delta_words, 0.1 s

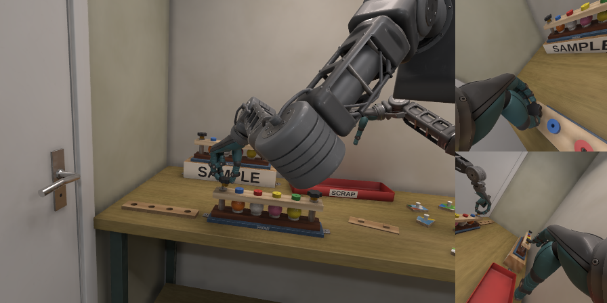R 450 166 1176, -49 87 5, -86 -50 12, 96, tips 15 -12 123, 21 106 124, 4 106 125, -13 107 122. L 11 273 878, 0 100 1, 77 0 -64, 30, tips 15 -24 124, 24 -68 125, 6 -68 125, -10 -43 56. Base. Camera 1263, 1 22 98, 100 -6 0

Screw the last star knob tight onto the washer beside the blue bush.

R right 0t500500500 L up 1 close 15t502474492i499513496m500512496r500501501
